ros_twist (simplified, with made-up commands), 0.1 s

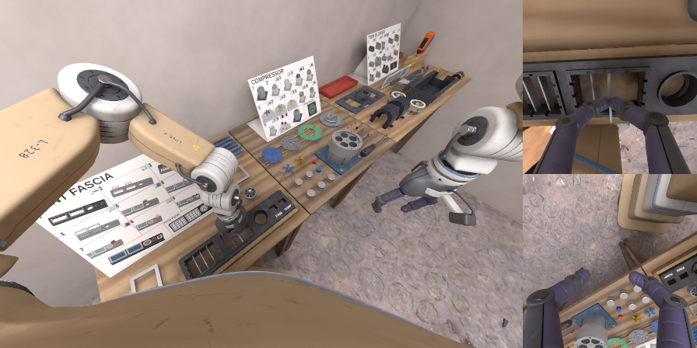R 293 -303 252, 0 0 -100, -9 100 0, 50, tips 0 -34 146, 0 33 147. L 261 99 66, -6 -5 -100, 67 -74 0, 0, tips 0 7 145, 0 -6 146. Base. Camera 89 4 647, 58 5 -81, 8 -100 0

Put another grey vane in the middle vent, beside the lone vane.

right_twist: {linear: {x: 0.000, y: 0.000, z: 0.000}, angular: {x: 0.00, y: 0.00, z: 0.00}}
right_gripper: {position: 0.050}
right_thumb: {thumb_x: 0.000, thumb_y: 0.000, thumb_z: 0.000}
right_index: {index_x: 0.000, index_y: 0.000, index_z: 0.000}
left_twist: {linear: {x: 0.000, y: 0.011, z: 0.000}, angular: {x: 0.00, y: 0.00, z: 0.00}}
left_gripper: {position: 0.000}
left_thumb: {thumb_x: 0.000, thumb_y: 0.000, thumb_z: 0.000}
left_index: {index_x: 0.000, index_y: 0.000, index_z: 0.000}
cmd_vel: {linear: {x: 0.000, y: 0.000}, angular: {z: 0.00}}
